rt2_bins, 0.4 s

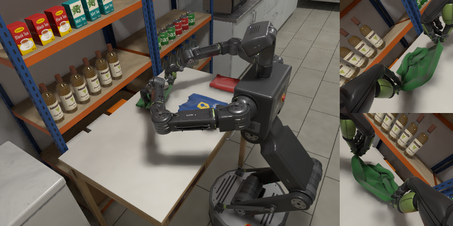R 622 -104 934, 10 3 -99, 94 31 10, 0, tips 17 38 125, 22 53 126, 5 52 125, -12 47 121, -28 49 110. L 626 100 933, 11 -3 -99, -95 30 -11, 0, tips 14 -45 124, 21 -55 126, 2 -50 125, -13 -47 122, -28 -49 110. Base. Camera -252 1024 1872, 48 -60 -64, -82 -56 -10

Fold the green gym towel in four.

0 130 129 138 130 125 126 255 128 128 128 128 128 128 128 128 128 128 128 128 128 128 128 130 129 138 126 126 130 255 128 128 128 128 128 128 128 128 128 128 128 128 128 128 128 128 128 128
